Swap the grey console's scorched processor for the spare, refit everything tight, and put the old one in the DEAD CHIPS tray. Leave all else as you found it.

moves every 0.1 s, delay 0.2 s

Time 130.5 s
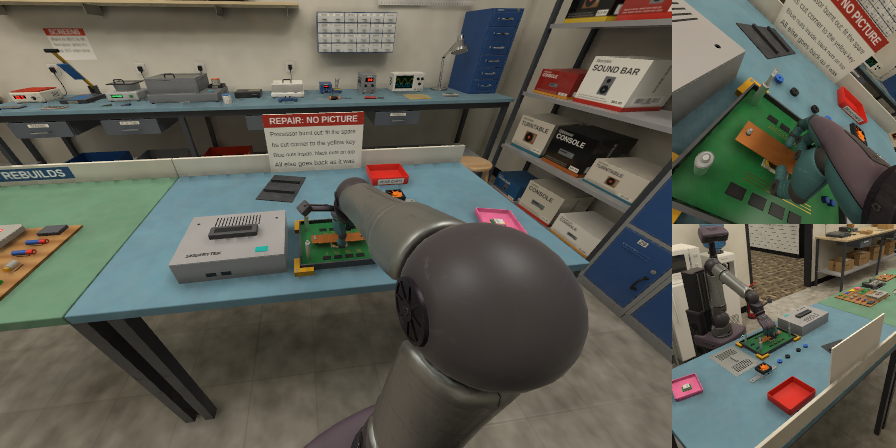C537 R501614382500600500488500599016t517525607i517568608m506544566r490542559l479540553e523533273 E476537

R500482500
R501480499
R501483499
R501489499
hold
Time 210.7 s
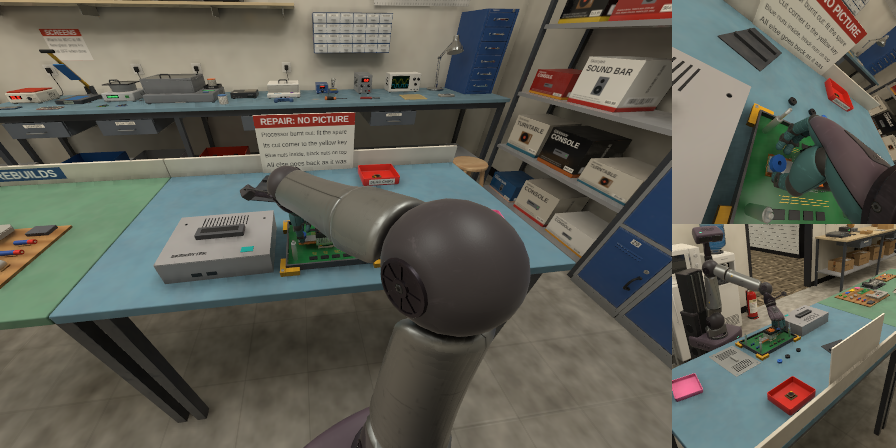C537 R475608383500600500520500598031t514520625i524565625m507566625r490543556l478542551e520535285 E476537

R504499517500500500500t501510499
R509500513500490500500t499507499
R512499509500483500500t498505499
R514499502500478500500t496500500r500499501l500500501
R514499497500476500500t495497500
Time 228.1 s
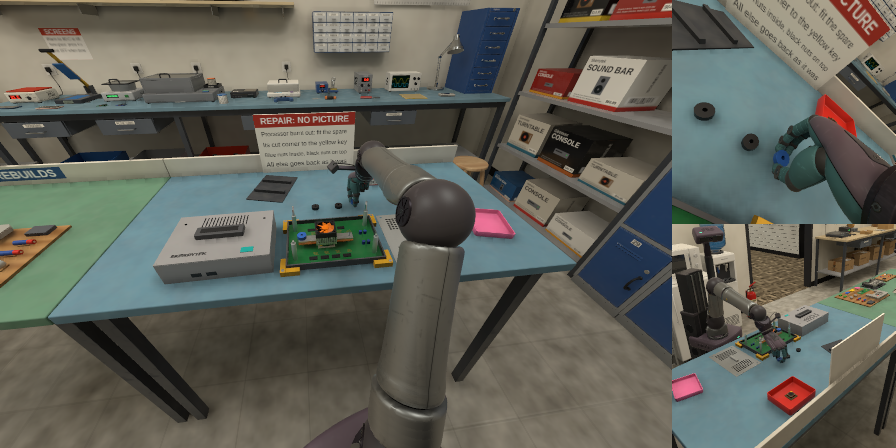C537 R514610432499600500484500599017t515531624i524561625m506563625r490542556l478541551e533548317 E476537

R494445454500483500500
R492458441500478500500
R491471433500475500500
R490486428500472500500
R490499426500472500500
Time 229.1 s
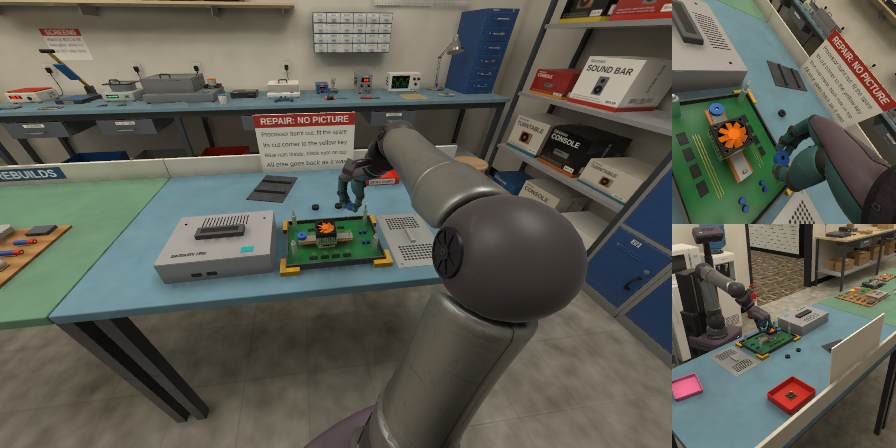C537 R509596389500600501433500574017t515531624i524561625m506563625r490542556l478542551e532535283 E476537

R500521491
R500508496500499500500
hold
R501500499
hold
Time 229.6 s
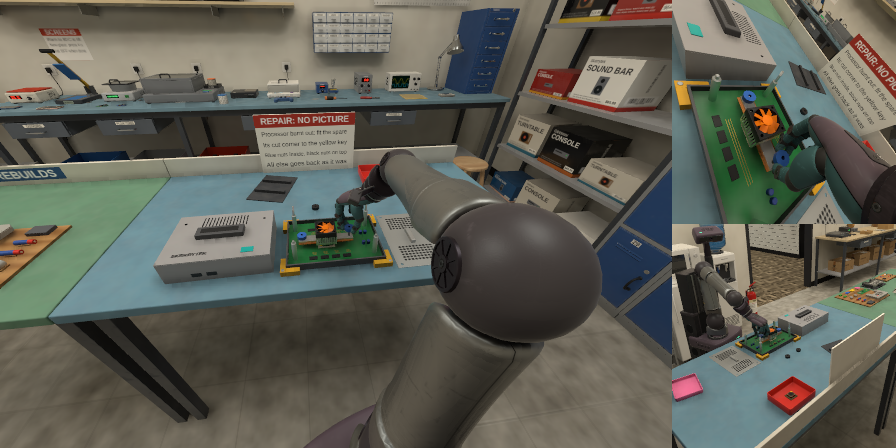C537 R508605384500600500429500570017t515531624i524561625m506563625r490542556l478542551e532534281 E476537

hold
Rt501519494i498489496r500501500
hold
hold
R501500500
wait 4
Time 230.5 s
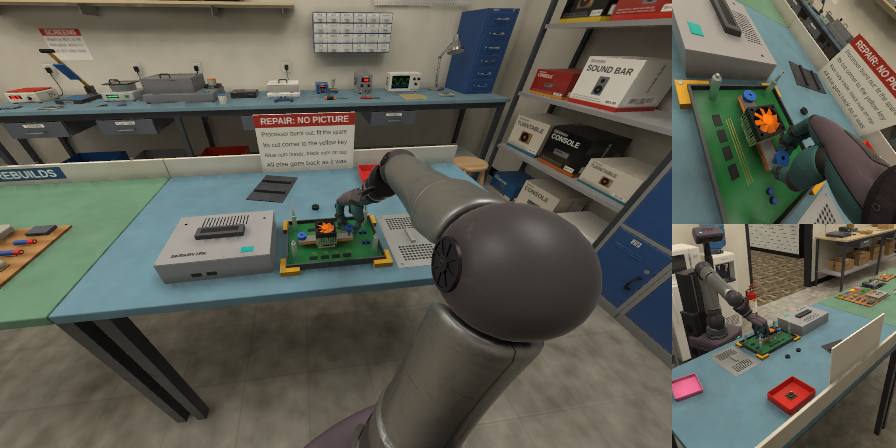C537 R509605384500600500429500570017t515530624i523561625m506563625r490543556l478542551e532534281 E476537

R499500499
hold
R499501500
R499501500
R500502500
R501502499
R502502498
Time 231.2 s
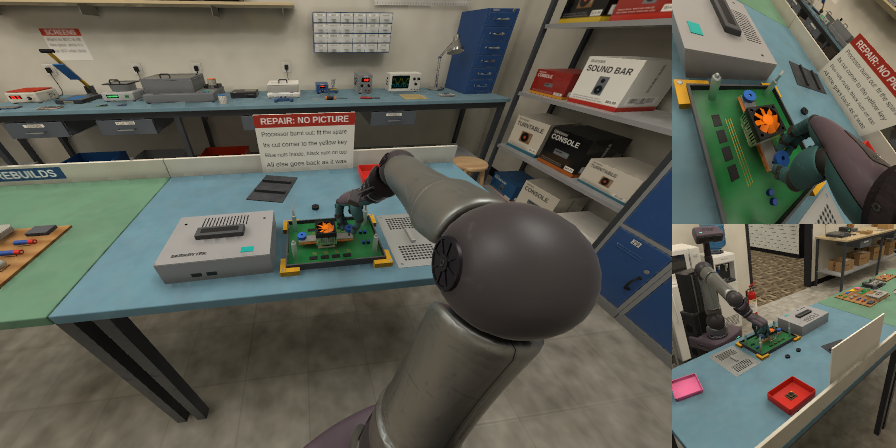C537 R508606384500600500429500570017t515530624i523561625m506563625r490543556l478542551e532535281 E476537

R502502498
R500502497
R499502498
R498502498
R498501500
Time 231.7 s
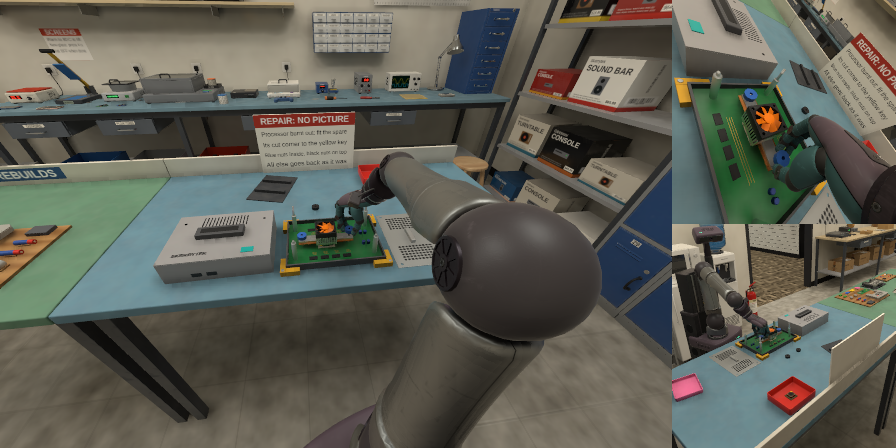C537 R508607384500600500429500570017t514530624i523561625m506563625r490543556l478542551e532534281 E476537

hold
R499500501
R500500501
R501500501
R501501500
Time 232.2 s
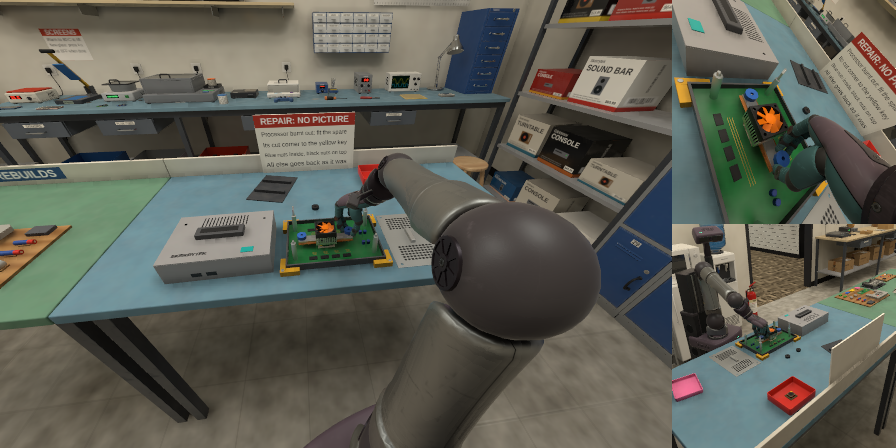C537 R508607384500600500429500570017t514530624i523560625m506563625r490543556l478542551e532535281 E476537

hold
R501501499
hold
hold
hold
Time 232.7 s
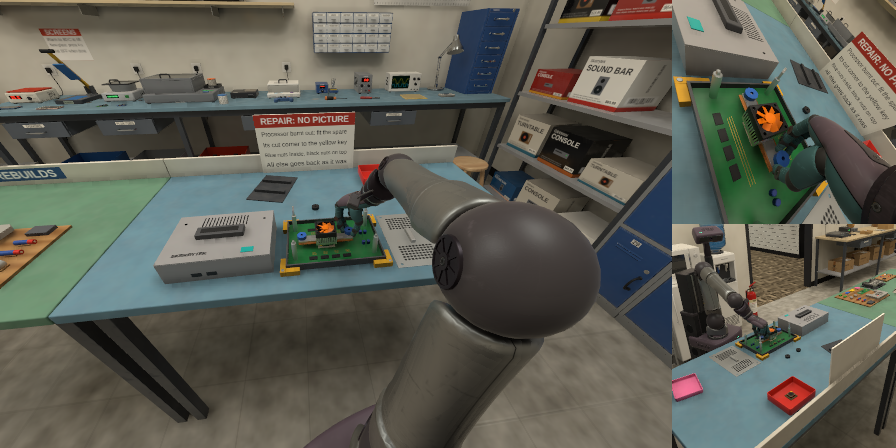C537 R508607384500600500429500570016t514530624i523560625m506563625r490543556l478542551e532535282 E476537

R500500499
R500502499
R500503499
hold
Rt503520494
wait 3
R500501500500504500500
R500501500500519500500
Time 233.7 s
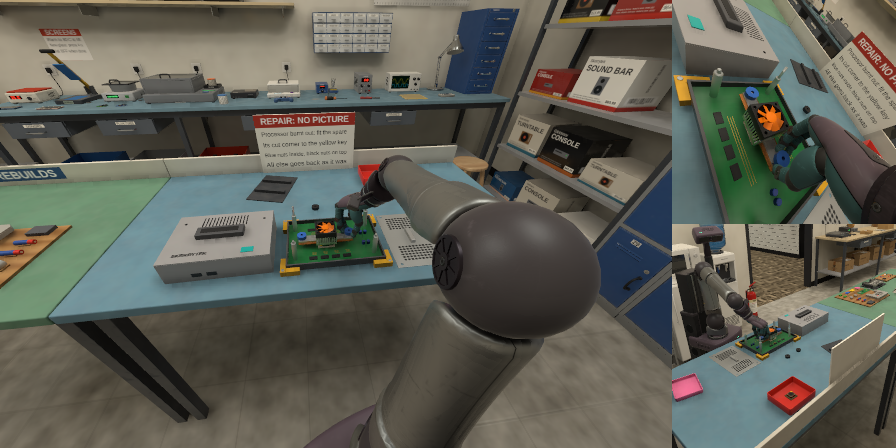C537 R508608384500600501429499570016t514530624i523560625m505563625r490543556l478542551e532535282 E476537

R500502500500536500500
R500501500500548500500
R500501500500550500500
R500501500500548500500
R500501500500547500500
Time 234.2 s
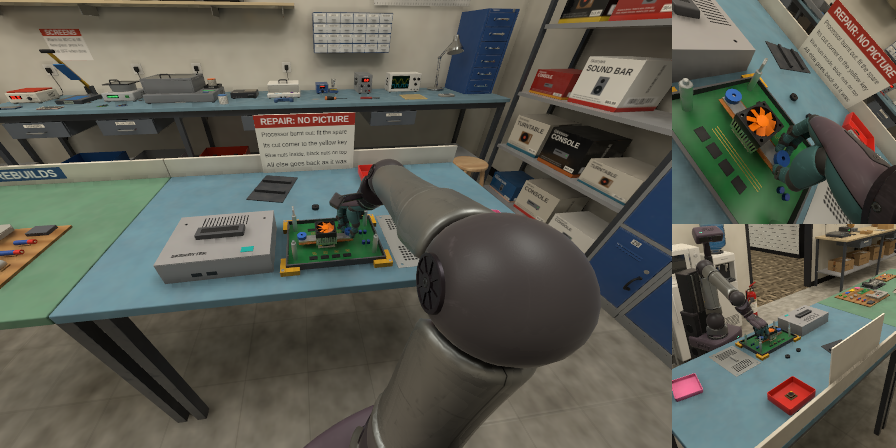C537 R508608384500600500464500593016t514530624i523560625m505563625r490543556l478542551e526533275 E476537

R500502500501547500500
R500501501501547500500
R500501501501548500500
R500501501501553500500
R501501501501560499500t504519494
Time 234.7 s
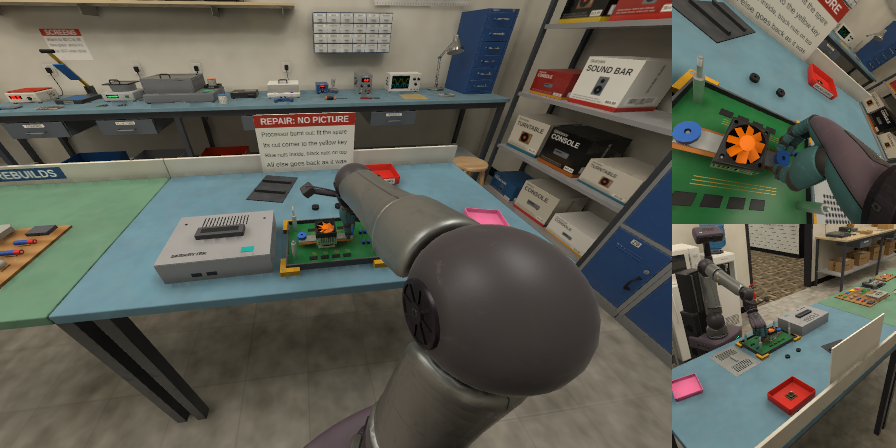C537 R508608385499600499531501595016t514531624i523560625m505563625r490543556l478542551e524533274 E476537

R501501501501554499500t502509498i499495499m500496499
R502501500501538499500t500499500i500501500m500500501
Rt500498500i500502500m500502500
Rt500497500i500504500m500503500
Ri500503500
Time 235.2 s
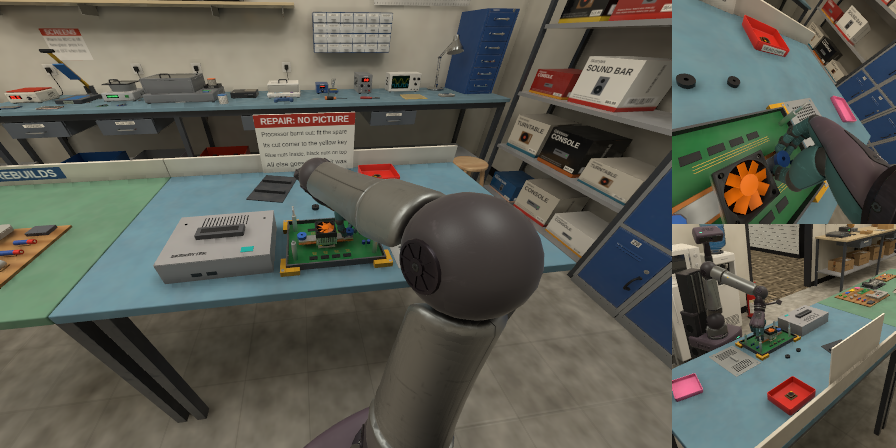C537 R508608385500600501575500566020t513528624i524562625m505564625r490543556l478542551e526535286 E476537

hold
Rt501499500
hold
Rm500499500
hold
R501499499
R501499499500488500500
R501499499500470500500
R501499499500455500500i500502500m500501500r500499502l500499501
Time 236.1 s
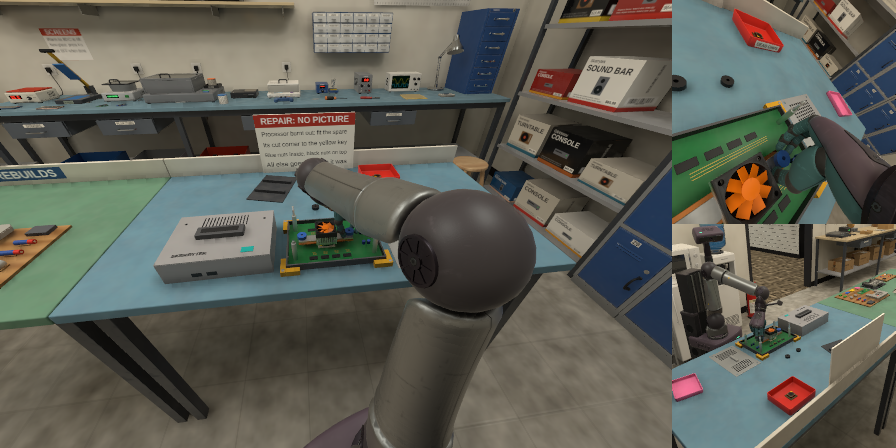C537 R508608385500600500577500564024t514526624i524565625m505566625r490543556l478542551e526535286 E476537

R501499498500448500500
R501499499501448500500l500499501
R501499500501450500500i500501500m501501500r500497504l501498505
R502499500502452500500t501500500r500499506
R500498503502459500500r500499505l501499503
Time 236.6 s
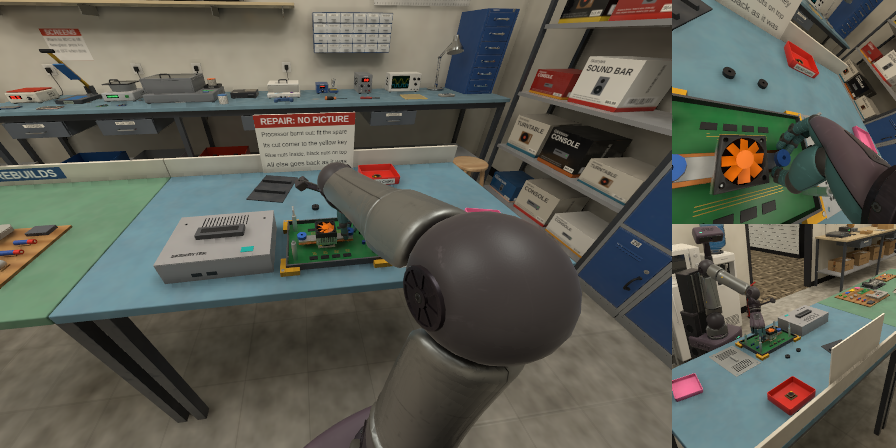C537 R508609384500600499529501596025t514526624i524566625m505567625r490542558l478541552e524533274 E476537

R495497507502472500500r500500504l500500502
R489497512r500500502l500500502
R488499514r500500502
R489500516500498500500t501504500r500500502l501500502
R495500517t501508499e512502519
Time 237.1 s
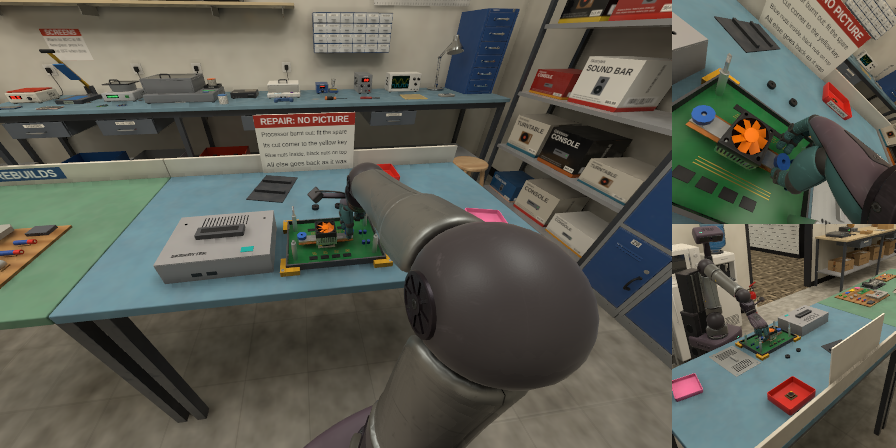C537 R506608386500600500486500599031t514521625i524567625m506567625r490540564l478539557e525534276 E476537

R502500517t500510499
R510499515t498511498l500500501
R515499511t496509498
R519499506t494507498
R520501499t492502499
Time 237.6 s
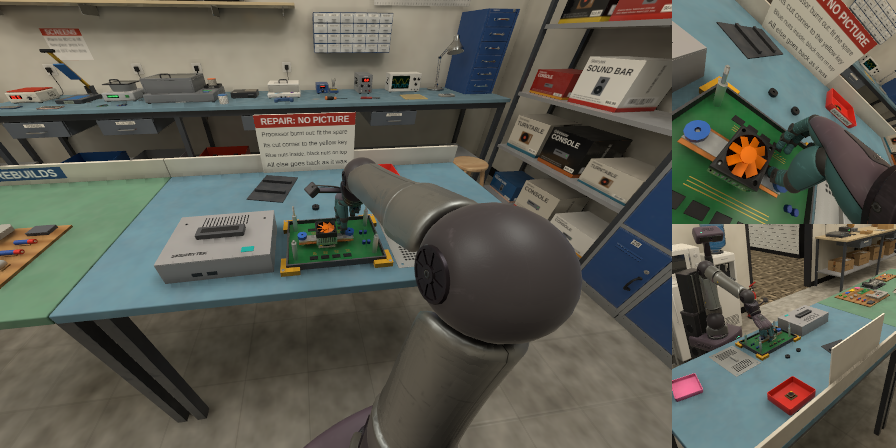C537 R505608392500600500485500599024t520528624i524567625m506567625r490540566l479539559e529534282 E476537

R518501492t493498500
R513501487t495495501
R506500484t498494502
R499500483t501494502
R493500485t502495501
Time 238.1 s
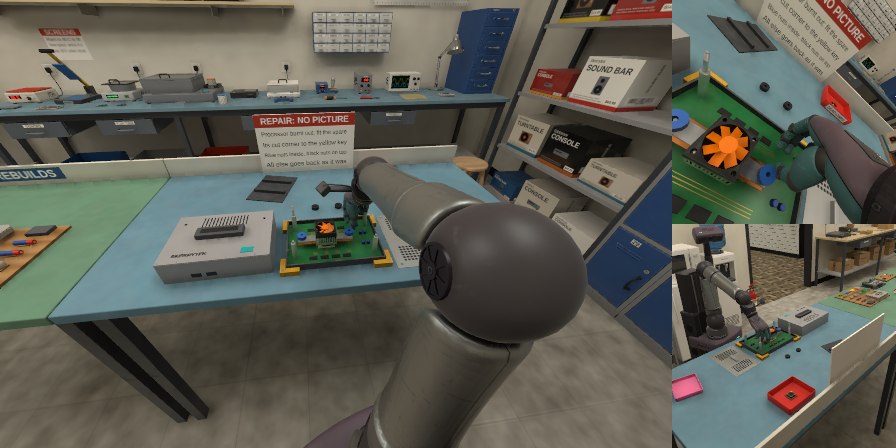C537 R511608391500600500485500599021t512531623i524567625m506567625r490540566l478539560e528534279 E476537

R487500488t504495501
R483499493t506495501
R481499499t508497501
R482499506t510501501
R486500512t509505500
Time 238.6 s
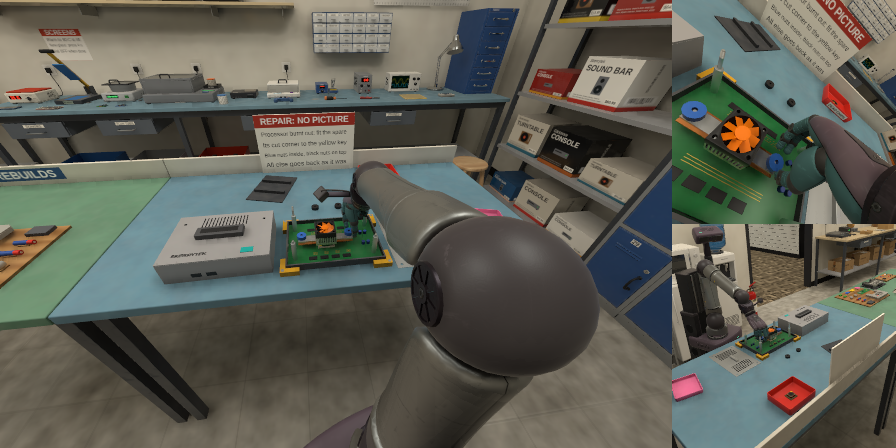C537 R508608387500600500485500599030t509522624i524567625m506567625r490540566l478539560e526534275 E476537

R493500516t507509499
R501500517t503511498
R509499515t500510498
R514499511t498506499
R518499505t495504499
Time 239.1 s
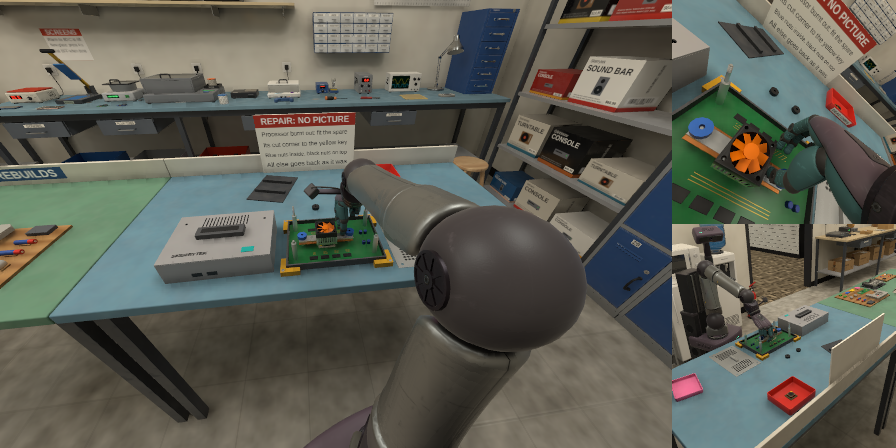C537 R505608391500600500485500599026t521526624i524567625m506567625r490540566l478539560e529534281 E476537

R519500499t493501500
R518500492t492498501
R513501487t492495501
R507501484t493492502
R500501483t495490502
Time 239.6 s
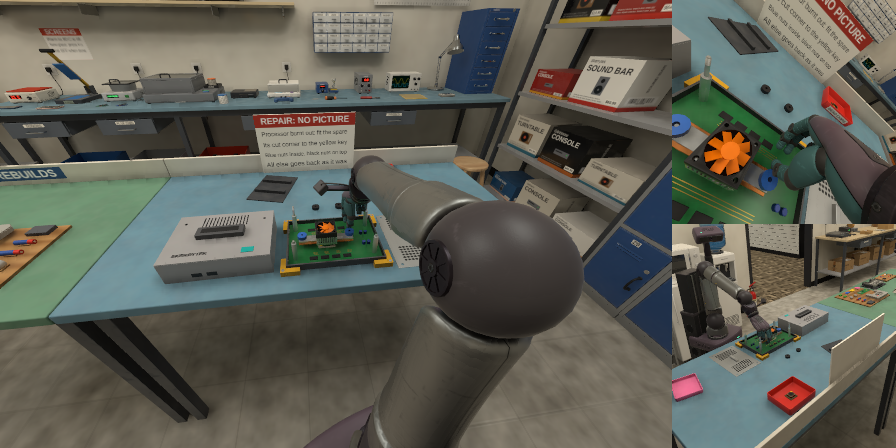C537 R511608392500600500485500599017t516535622i524567625m506567625r490540566l478539560e529534280 E476537

R492500484t498489502
R487500487t501490502
R483500493t504491501
R481500499t506495501
R483500506t508499501
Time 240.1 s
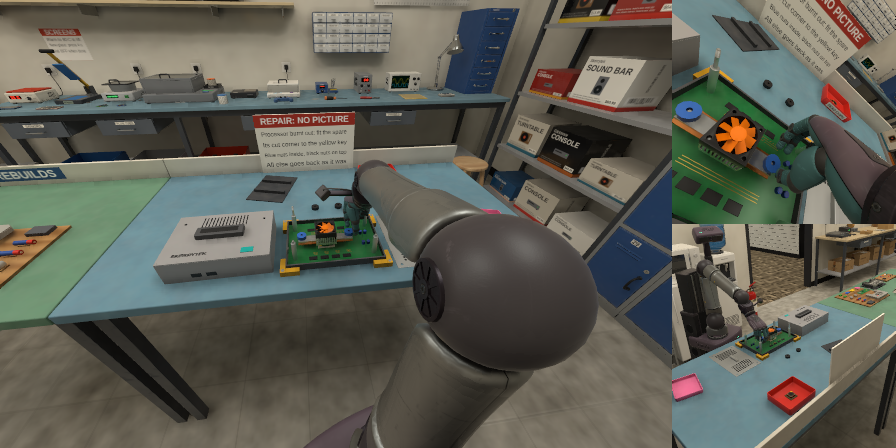C537 R509608387500600500485500599028t508524624i524567625m506567625r490540566l478539560e526534275 E476537

R487500511t509504500
R494500515t508508500
R500500516t505512499
R508499515t502513499
R512499512t498513498
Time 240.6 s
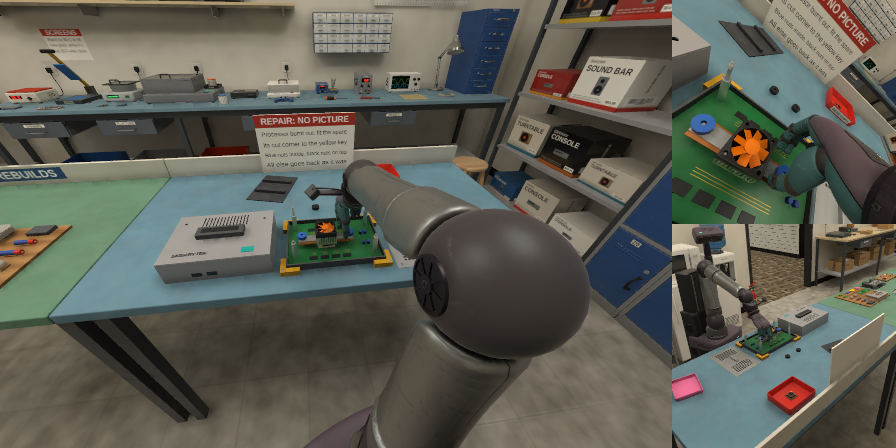C537 R504608390500600500485500599036t518516626i524567625m506567625r490540566l478539560e528534280 E476537

Rt495511498
Rt492506498
Rt492501499
Rt494498500
Rt498495501
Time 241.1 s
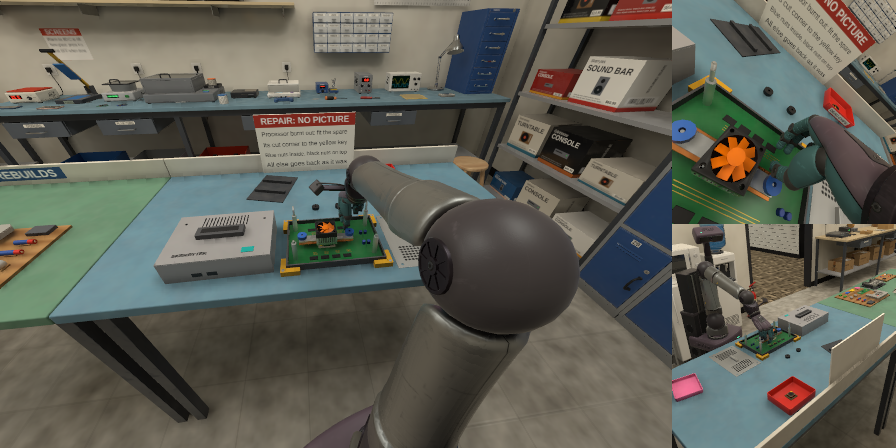C537 R507608394500600500485500599019t517533623i524567625m506567625r490540566l478539560e530534282 E476537

Rt500494501
R503500499t501493502
R508500497t501493502
R513500494t501492502
R514500490
R512500486t498489502
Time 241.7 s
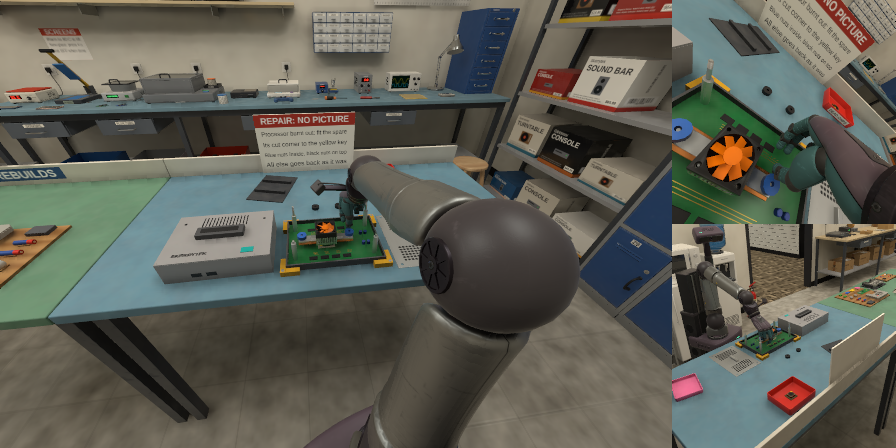C537 R508608394500600500485500599021t517531624i524567625m506567625r490540566l478539560e530534282 E476537

R506501483t498488502
R499501482t499487502
R492501483t501489501
R486500487
R483499493t504497500
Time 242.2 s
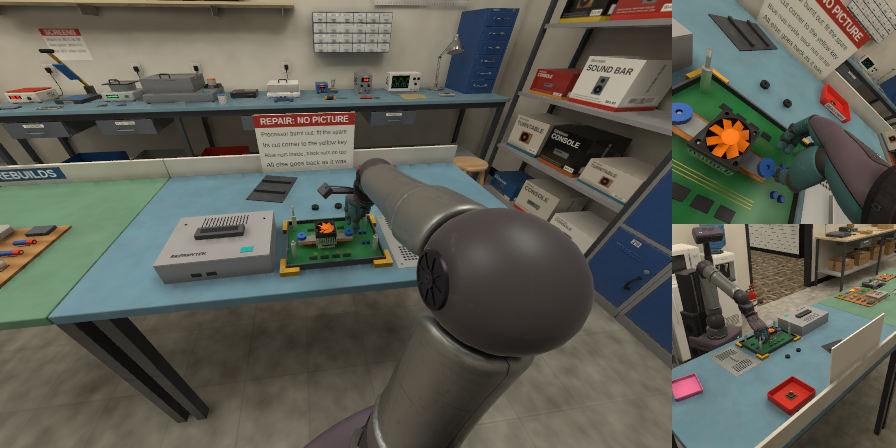C537 R511608389500600500485500599029t512523625i524567625m506567625r490540566l478539560e527534277 E476537

R482499500t503501500
R485499507t503503500
R489500512t502505499
R496500515t501507499
R502500516t500510499
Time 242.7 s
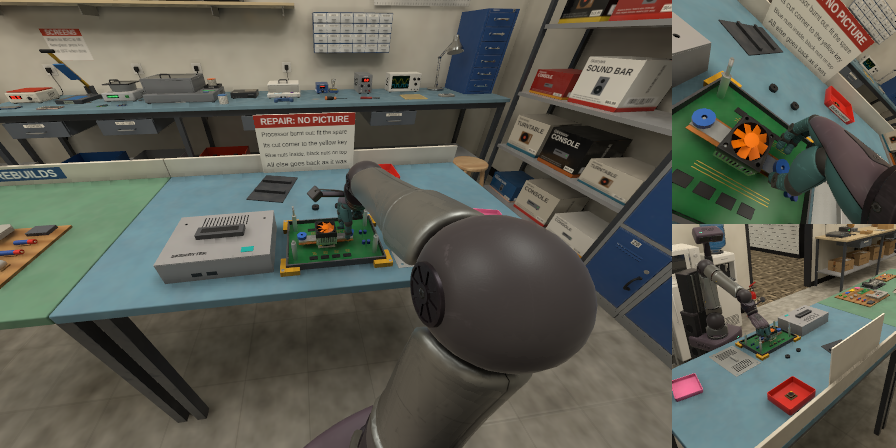C537 R505608388500600500485500599035t515517625i524567625m506567625r490540566l478539560e527534277 E476537

R509499515t499511499e511502514
R515499511t497512498
R520499506t494510498
R521500499t492506499
R518500492t492500500
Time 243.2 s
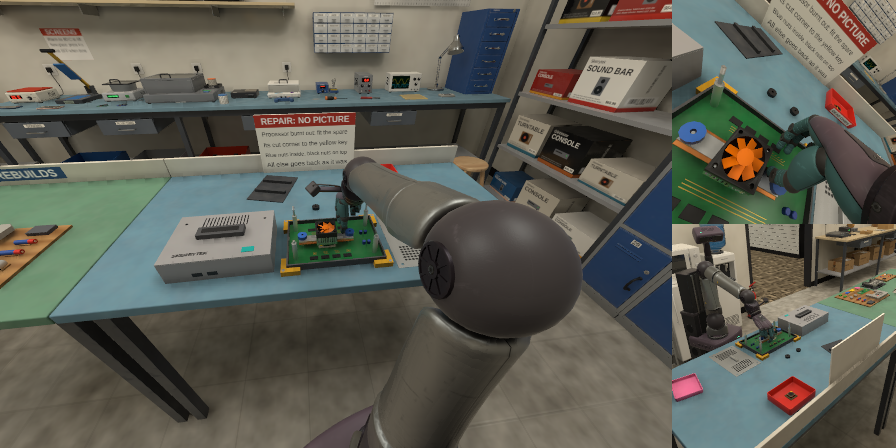C537 R506608393500600500485500599023t521529624i524567625m506567625r490540566l478539560e530534282 E476537

R513501487t494497501
R507500484t497495501
R500500483t499494501
R493499485t500494501
R487499488t502494501
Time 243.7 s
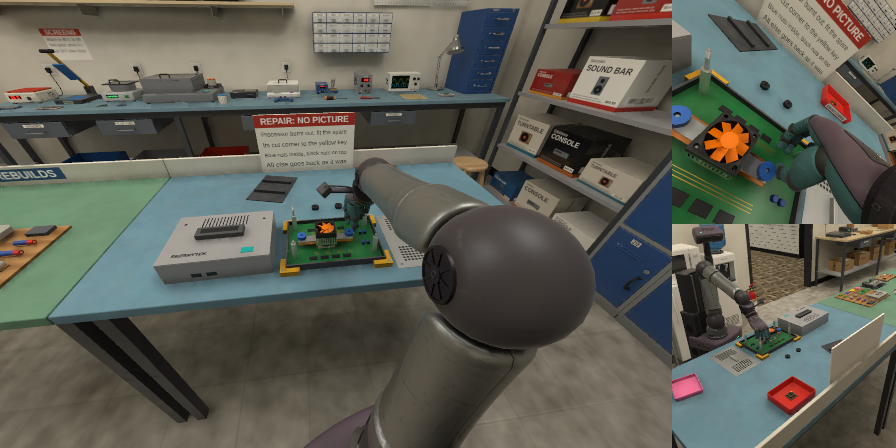C537 R511608390500600500485500599021t511531623i524567625m506567625r490540566l478539560e528534277 E476537

R483499494t504494502
R481499499t507495501
R482500506t510499501
R485500512t512503500
R491500516t513508500
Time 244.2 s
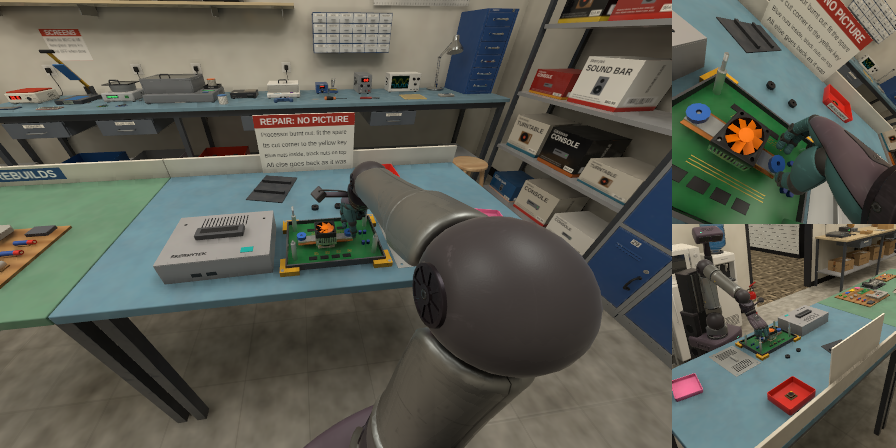C537 R507608387501600500485500599032t506519624i524567625m506567625r490540566l478539560e527534276 E476537

R498500517t514514500
R505499517t515520499
R509499514t514527498
R513500510t512533496
R515499505t509539495
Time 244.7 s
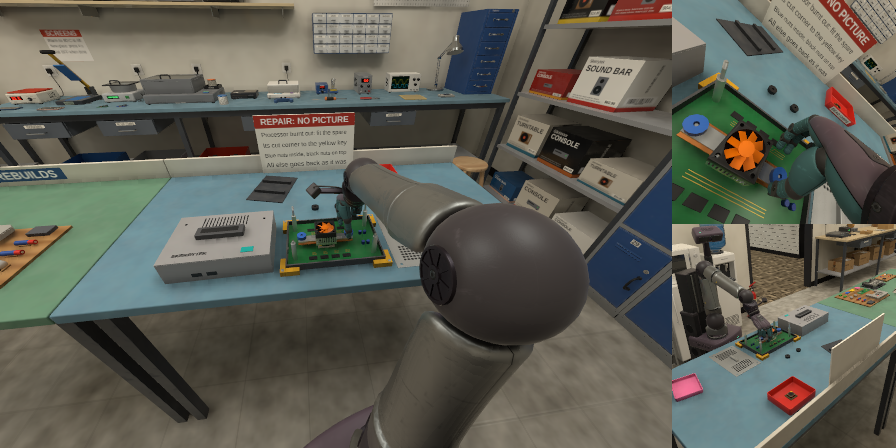C537 R506608392501600499484501599048t514504625i524567625m506567625r490540566l478539560e530534282 E476537

R514500500t505543493
R512500495t502546491
R506500492t498546490
R502499490t496543489
R495499488t494539488
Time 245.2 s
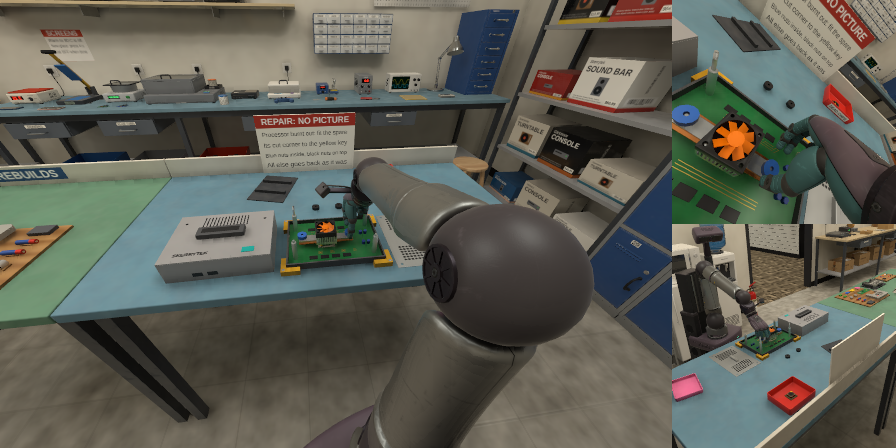C537 R511608390500600499484501599038t527514625i524567625m506567625r490540566l478539560e529534279 E476537

R493498488501495500500t493535488
R494498492501482500500t494531488
R497497497501469500500t495526489
R499497502501457501500t497521491i500499500
R500496503501451501500t497512497m500498500e533505527
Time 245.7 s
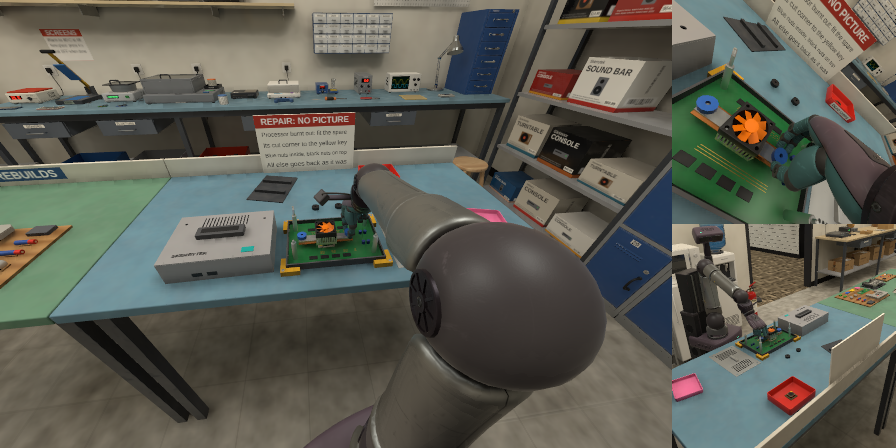C537 R509609384501600499471501596018t518536622i524569625m506568625r490540566l478539560e526533274 E476537

R500496504501458501500t498507499i499494499m500493498r500500498l500500499
R501497503501471501500t498512496i499489497m500490496r500500497l501500497
R501497502501486501500t497516494i499486496m500491496
Rt495517493m500494497r500500497
R500497500500499500500t493517494m500496499r500500497l501500498
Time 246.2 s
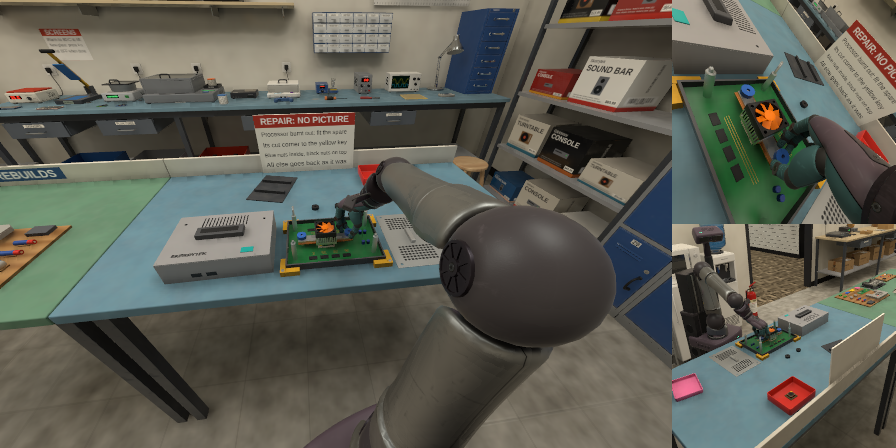C537 R509609384500600500431500573019t522534623i523571626m506564624r490540564l479539558e535535281 E476537

Rt492517494l501500498
Rr500500497l500500498
Rt491517493l500500498
hold
Rt490517493r500501497l500501498
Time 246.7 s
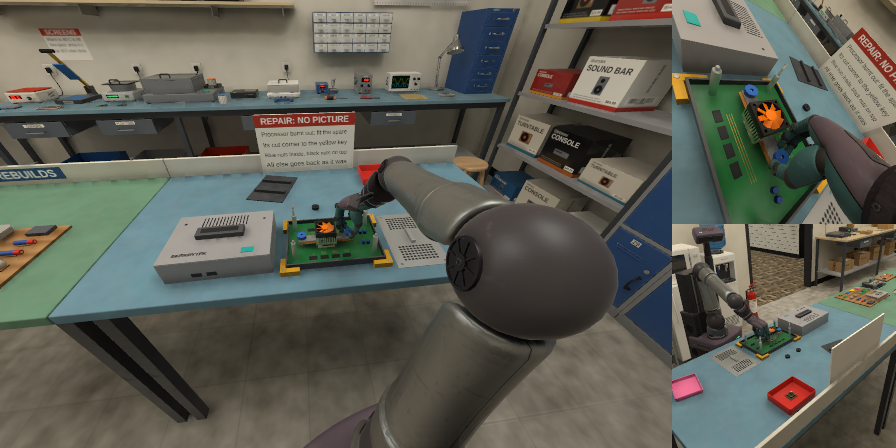C537 R509609384501600500430500572019t522533623i522570626m506564625r490540560l479539554e535535281 E476537

R501498500500501501500
R501498500500516501500
R501498500500535500500t490518493m500497499r500501499l500501499
R501498500500549500500
R501498500500552500500i500489497m500496498r500501499l500501499
R502498501501550500500t495518493i500496499m500493497r499501499
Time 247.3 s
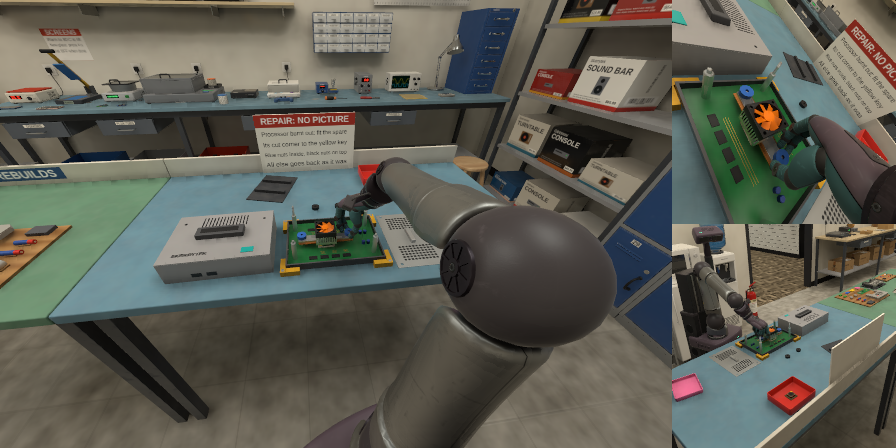C537 R508609384500600499452501588016t517533623i523564624m507566625r490541557l478541552e529534277 E476537

R503498502501548500500t498518493
R503498502501548500500t501518494m499490497r500502499
R504498502501548500500t504518494i499498500
R505497502501547499500
R505497502501542499500t508518493m499489496
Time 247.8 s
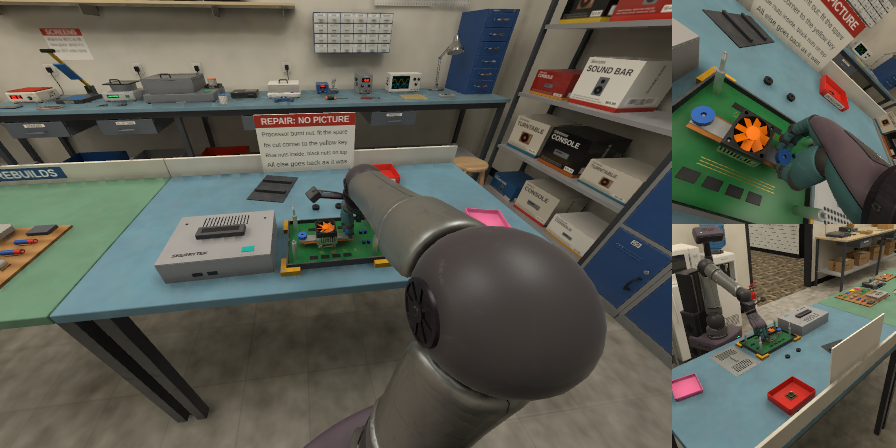C537 R508609384499600499508501600016t510534623i524562624m507569625r490543556l478542551e525533273 E476537

R506497502502535498500
R501500499500488500500t510518493i498498499m499488496
Rt513519493
hold
hold
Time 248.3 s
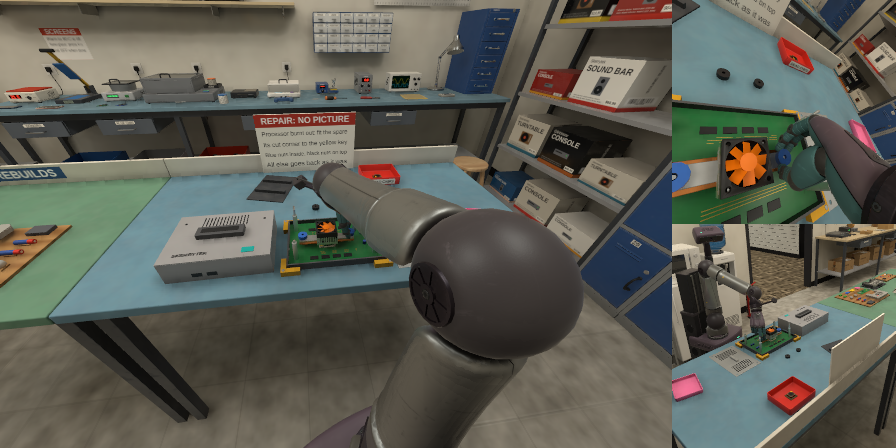C537 R508609384499600499543501590016t508534622i524563624m507568626r490543556l478542551e526534276 E476537

Rt511519493i498495499
R500499500t505510497i499497499m500494498
Rt499500500i500499500m500501500
R500498500t499498500i500502500m500503500
Rt500496500i500505500m500505500
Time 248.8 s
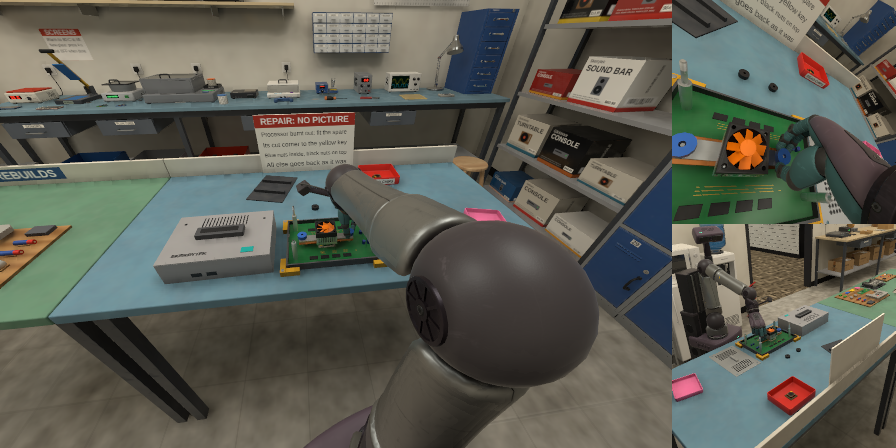C537 R508609384499600499527501596017t511534623i524564624m506568626r490543556l478542551e525533274 E476537

Rt502491500i500509500m500506499r500499502l500499501
Rt504489501i500508501m500504500r500496504l500499504
R501491499t503492501i500503501m500500499r500499505l500499503
R501477499t502496501m500498500r500499503l501499505
R506464500500504500500r499501505l500500503
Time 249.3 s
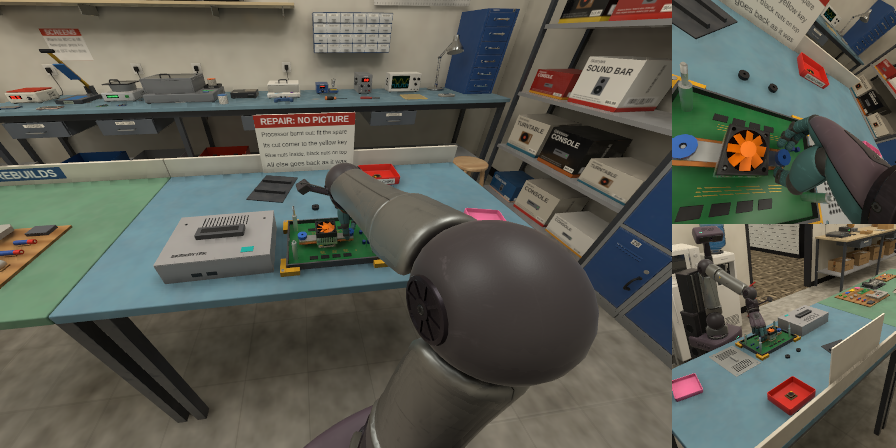C537 R508608384499600499527501596035t513523624i524573625m506575625r490541558l478540553e525533274 E476537

R516459502500511500500t501500500l500500503
R532467504500522500500t501505500i500495500m500495500r500499505l501499503
R550483507500534500500
R563500509501543500500t501500500i500499500m501500500
R571512511501548500500t501506499i499497499m500498499r500500499
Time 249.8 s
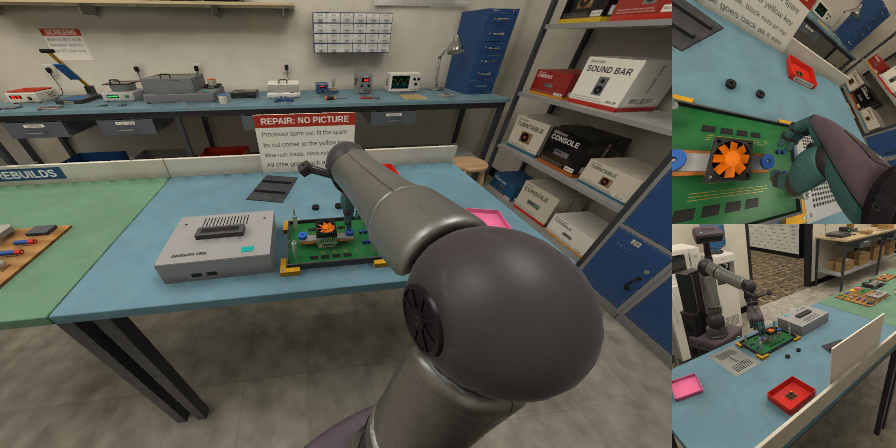C537 R513596385499600499540501592032t515523624i524570626m506570625r490541565l479539559e525533273 E476537

R573520511501550499500t500499500i500499500m500499500r499500500
R573524511500550499500t500508498i499495499m500495499r500500499l500500499
R568526510500547499500t501514496i499493498m500493498r500500497l500500498e524512548
R562527510500543499500t502520495i499490498m500491497l501500497
R548522507500533499500t500495502i501504501m500502501r500500501l500500501
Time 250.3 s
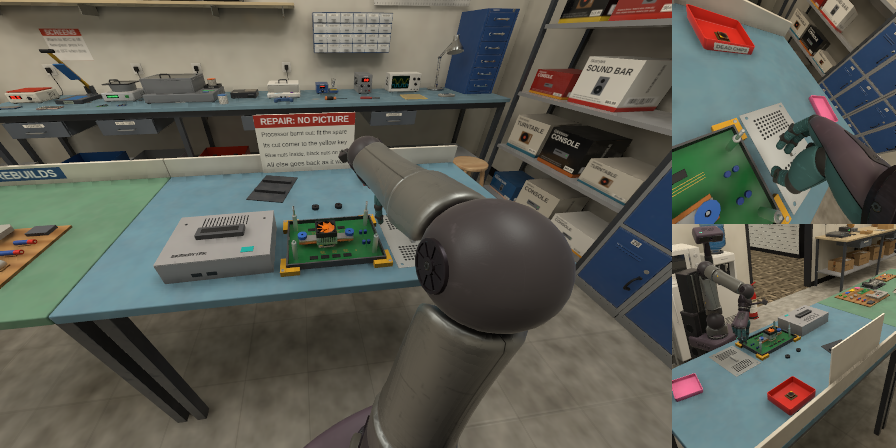C537 R540601389499600500587501550022t515529623i523565625m506566625r490540565l479539559e531536288 E476537

R530514504500520499500r500500502
R513506501l500500502
Rt499494501r500500501l500500501
hold
hold
